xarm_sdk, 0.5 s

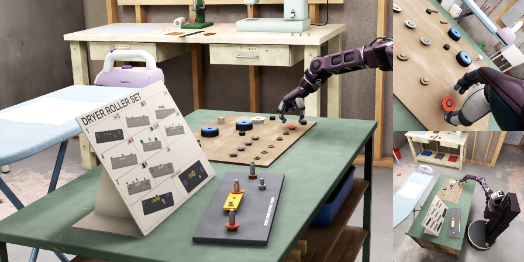R 482 -580 42, 0 1 -100, 100 1 0, 41, tips 13 13 105, 20 66 105, 6 66 105, -8 34 55, -18 33 50. Base. Camera 116 1524 609, 31 -91 -27, -95 -30 -5
arm.set_servo_cartesian([481.6, -580.0, 41.7, 179.9, -0.4, 90.4])
arm.set_gripper_position(432)
arm.move_thumb(12.5, 12.6, 104.5)
arm.move_index(19.7, 66.2, 105.4)
arm.move_middle(5.6, 66.1, 104.9)
arm.move_ring(-8.1, 34.2, 55.3)
arm.move_little(-18.0, 32.9, 50.1)
base.move(0.0, 0.0, 0.0)

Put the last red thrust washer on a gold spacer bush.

arm.set_servo_cartesian([480.2, -580.9, 26.4, 179.9, -0.3, 90.4])
arm.set_gripper_position(436)
arm.move_thumb(12.4, 12.7, 104.5)
arm.move_index(19.7, 66.8, 105.4)
arm.move_middle(5.6, 66.0, 104.8)
arm.move_ring(-8.1, 34.2, 55.4)
arm.move_little(-17.9, 32.9, 50.1)
